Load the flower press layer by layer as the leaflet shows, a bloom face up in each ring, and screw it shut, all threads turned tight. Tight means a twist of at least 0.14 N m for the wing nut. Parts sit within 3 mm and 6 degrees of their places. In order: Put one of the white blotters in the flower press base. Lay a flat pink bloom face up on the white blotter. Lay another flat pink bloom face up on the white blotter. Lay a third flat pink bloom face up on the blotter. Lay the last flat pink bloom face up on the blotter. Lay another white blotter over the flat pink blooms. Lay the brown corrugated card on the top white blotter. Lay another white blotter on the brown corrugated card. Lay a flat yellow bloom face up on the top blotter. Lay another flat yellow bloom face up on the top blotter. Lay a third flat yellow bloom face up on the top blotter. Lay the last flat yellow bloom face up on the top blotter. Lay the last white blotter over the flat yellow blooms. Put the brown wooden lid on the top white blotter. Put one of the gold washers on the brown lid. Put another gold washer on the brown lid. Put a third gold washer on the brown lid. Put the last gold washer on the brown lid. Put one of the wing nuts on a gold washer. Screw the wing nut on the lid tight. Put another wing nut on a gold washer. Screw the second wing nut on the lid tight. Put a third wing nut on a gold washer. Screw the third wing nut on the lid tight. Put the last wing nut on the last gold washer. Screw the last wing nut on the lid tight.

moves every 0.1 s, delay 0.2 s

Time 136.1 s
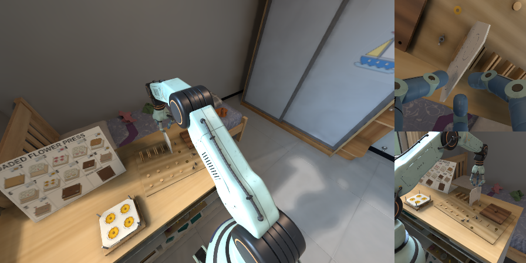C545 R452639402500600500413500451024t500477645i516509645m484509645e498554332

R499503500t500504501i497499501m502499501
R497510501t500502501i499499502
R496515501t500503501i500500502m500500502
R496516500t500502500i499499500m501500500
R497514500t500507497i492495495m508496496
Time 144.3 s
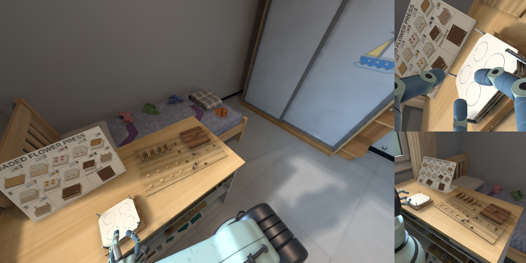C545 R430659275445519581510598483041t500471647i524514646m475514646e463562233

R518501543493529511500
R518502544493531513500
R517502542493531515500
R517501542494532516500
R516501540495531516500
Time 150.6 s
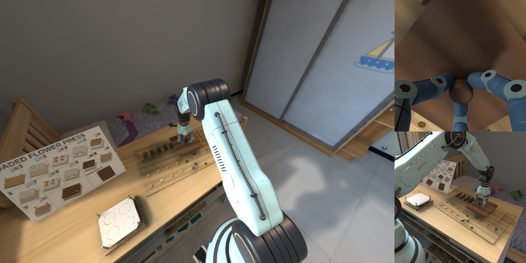C545 R481664398500600501570500572021t500484646i516509645m482511646e510551336

R467489448499498500500
R468490449
R467491448499499500500
R466493447499499500500
R467494448499498500500
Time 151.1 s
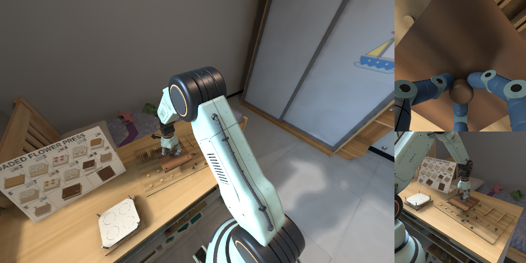C545 R463659369500600501568500573021t500484646i516509645m482511646e502538320

R467496448
R468498449500499500500
R467499447500499500500
R467500448499499500500
R467501447499498500500
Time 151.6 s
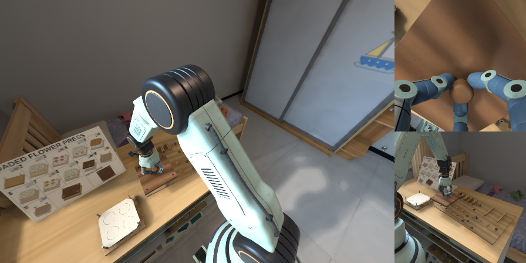C545 R443657337500600501566499575021t500484646i516509645m482511646e493532303

R467501448
R467501448t500524486m530480478
R467501448499499501500
R469501452499498501500
R471501455
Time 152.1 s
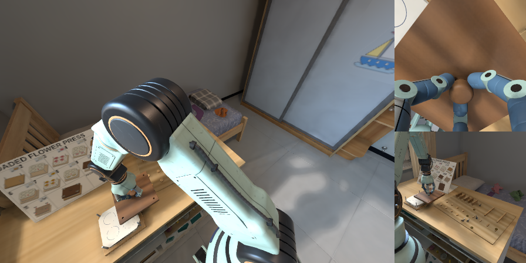C545 R427658311500600501565499576021t500484646i516509645m482511646e485533293

R479501466500499500500
R486500477
R493500488
hold
R500499500
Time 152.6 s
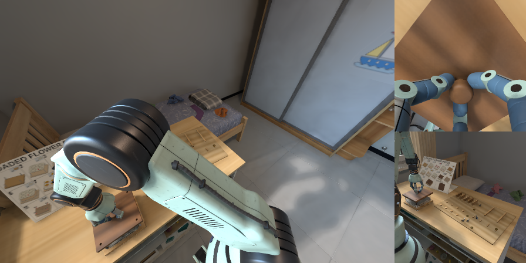C545 R415659291500600501563499578021t500484646i516509645m482510646e477537283

hold
hold
R499503500499499499500
R498506499498499498500
R498507499
R499506499
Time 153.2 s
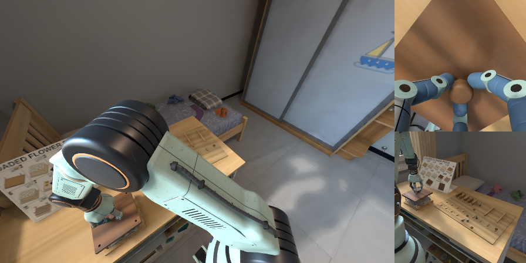C545 R414659291501600500563500578021t500484646i516509645m482510646e476538283

R500505500
R501505500
hold
hold
hold
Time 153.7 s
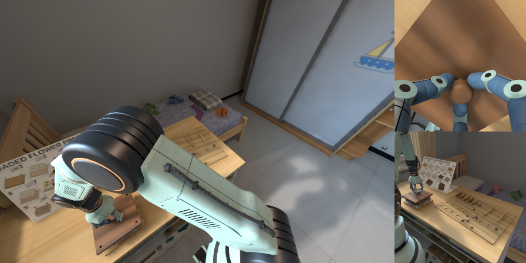C545 R414663291502600498562500578021t500484646i516509645m482510646e474540284

R500506500
R500513500
R500513500
R500509500
hold
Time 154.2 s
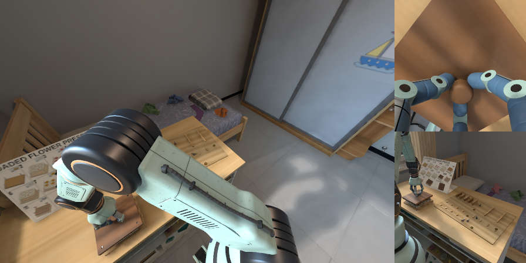C545 R414666291502600498562500578021t500484646i516509645m482510646e473542284

hold
R500500500
hold
R500501500t499518491i478487486m523484485
Rt500506497i492495496m509494496
Rt500499500i501500500m499500500
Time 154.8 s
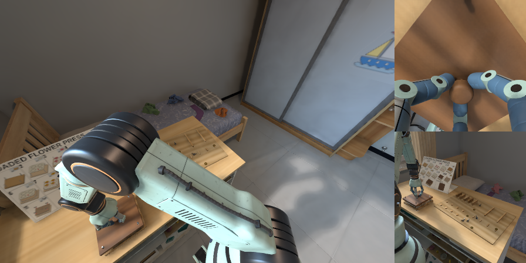C545 R414669291502600498562500578021t500484646i516510645m482510646e472543284

Rt500497500i503501500m498501500
Rt500495500i504502500m496502500
Rt500492500i506503500m495503500
Rt500491500i506504501
Rt500492501i506503501m496502500
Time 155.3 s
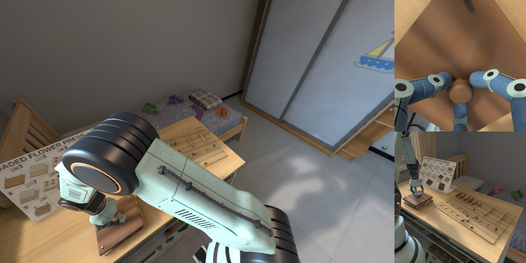C545 R414669291502600498562500578028t500480646i519511645m479512646e472543284

R500500500t500488501i511506502m492505500
R500495500t500483500i518510501m489506500
R500491500t500485499i518510500m493504500
R500489500t500497500i506503500
R500490500t500504500i497498500
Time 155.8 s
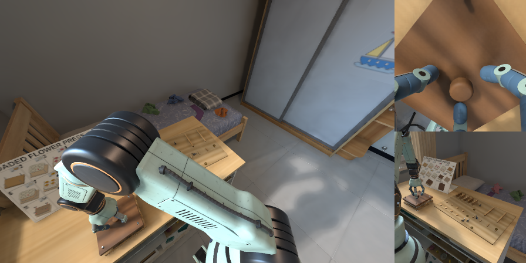C545 R414667291502600499562500578060t500461646i533519647m469518647e472543284

R500494500i494497500
hold
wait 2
Rt500498501i501501501m498501501
Rt500487504i511506503m489506503
Rt500472504i524514503m476514503
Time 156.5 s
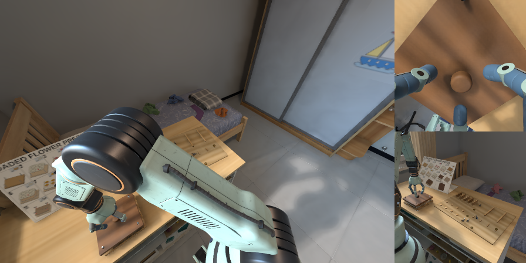C545 R414664291502600498562500578060t500462646i533519646m467519647e474541284

Rt500466501i531518500m468518500
Rt500473497i527515497m473516497
Rt500483496m484509496
Rt500490497i507504498
hold
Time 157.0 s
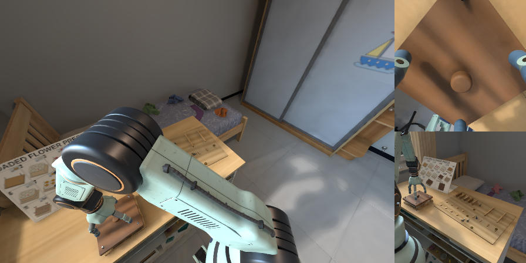C545 R414664291502600498562500578132t500426649i564537649m435537649e474541284

Rt500498500
R500494501t500514500i490494500m510494500
R501484503t500514500m511494500
R508483513500501500500i491495499m510494499
R518490530500503500500t500506499i492495499m509495499
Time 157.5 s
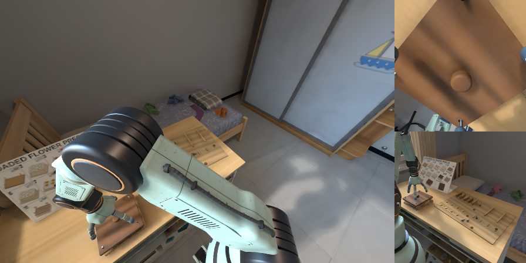C545 R414663291502600499562500578142t500420647i568539647m432539647e474540284

R525497543500505500500t500506500i491495500m510494500
R528501549500506500500t500506500i490494500m511494500
R529502550500506500500t500506500i490494500m511494500
R529502550501506500500t500507500i490495500m511494500
R530503550501506500500t500508500i490494500m511494498
